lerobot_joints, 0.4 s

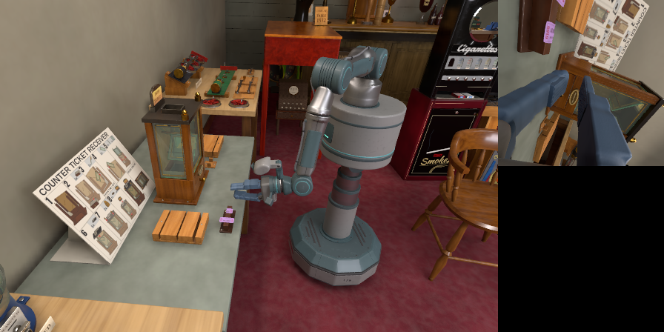R joints -51 81 86 62 -74 76, 608 378 96, 98 -14 -17, 17 2 98, 20. Torso joints 243. Base. Camera 618 1280 743, -6 -85 -52, -100 6 2
{"j1.pos": -50.9, "j2.pos": 80.7, "j3.pos": 86.2, "j4.pos": 61.7, "j5.pos": -74.1, "j6.pos": 75.9, "grip.pos": 23, "t1.pos": 243.2, "forward.pos": 0.0, "left.pos": 0.0, "turn_left.pos": 0.0}

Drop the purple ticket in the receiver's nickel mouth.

{"j1.pos": -57.6, "j2.pos": 81.8, "j3.pos": 75.6, "j4.pos": 75.4, "j5.pos": -60.9, "j6.pos": 65.6, "grip.pos": 23, "t1.pos": 243.1, "forward.pos": 0.0, "left.pos": 0.0, "turn_left.pos": 0.0}
